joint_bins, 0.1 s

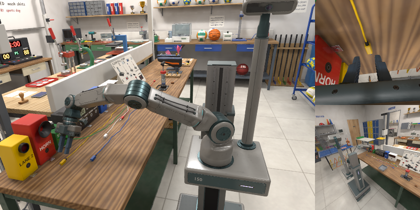R joints 66 58 -40 61 68 76 -103, 246 -674 56, 53 -8 -85, 14 99 0, 29. Torso joints 418. Base. Camera 932 -23 618, -89 -25 -39, -26 97 -4

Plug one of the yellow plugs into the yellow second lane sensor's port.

127 130 129 129 129 125 127 66 128 128 128 128
